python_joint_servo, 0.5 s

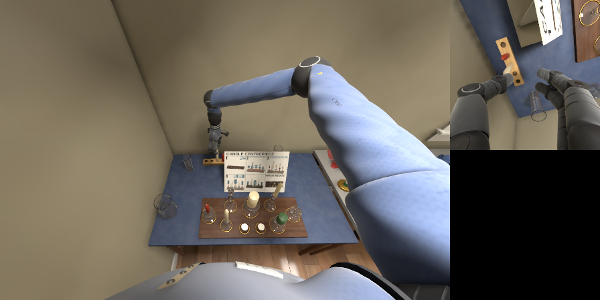R joints 93 9 -117 78 -65 9 2, 832 47 251, -2 0 -100, -93 37 2, 44, tips 0 -34 177, 15 33 178, -15 32 178. Torso joints 911. Base. Camera 139 -4 986, 68 -1 -74, -1 -100 0
arm.servo_j([1.620, 0.155, -2.038, 1.363, -1.132, 0.153, 0.033])
arm.gripper.move(0.044)
arm.move_thumb(0.000, -0.034, 0.177)
arm.move_index(0.015, 0.033, 0.178)
arm.move_middle(-0.015, 0.032, 0.178)
torso.move(0.911)
base.move(0.000, 0.000, 0.000)

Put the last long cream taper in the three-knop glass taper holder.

arm.servo_j([1.559, 0.074, -2.075, 1.113, -1.101, 0.205, -0.104])
arm.move_middle(-0.015, 0.033, 0.178)
